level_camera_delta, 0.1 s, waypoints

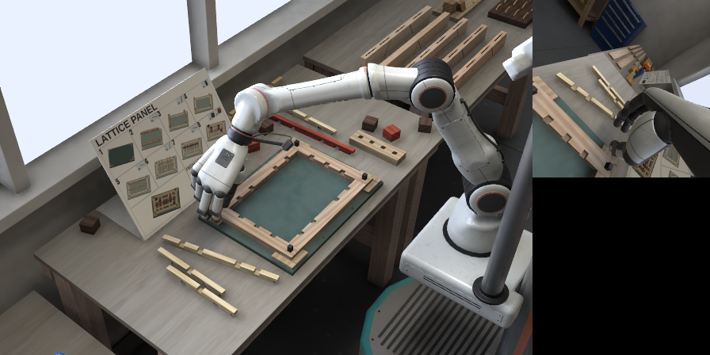R -124 1235 1257, -17 98 11, -52 0 -85, 29, tips 21 40 176, 34 90 178, 9 89 178, -14 57 93, -30 55 84. Base. Camera 1318, 0 67 74, 100 0 0

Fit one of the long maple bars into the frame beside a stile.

R499501484497498497497t500504500i500498500m500500500r500500500l500500501 B500500500
